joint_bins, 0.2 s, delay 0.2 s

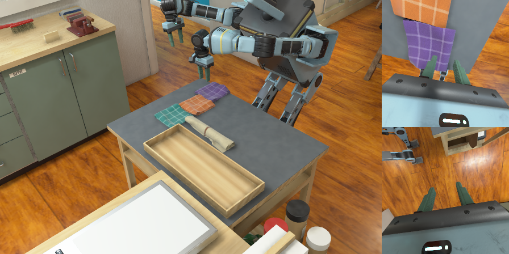R joints 136 65 -76 102 110 -107 -47, 474 -344 1008, -1 18 -98, 100 1 -1, 51. L joints 141 -6 -100 68 -71 91 72, 515 -81 917, 0 8 -100, -1 -100 -8, 40. Torso joints 308. Base. Camera 1586 1162 1890, -48 -62 -62, -76 65 -6

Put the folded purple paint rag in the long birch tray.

128 128 128 128 128 128 128 118 125 128 126 129 126 126 129 94 128 128 128 128
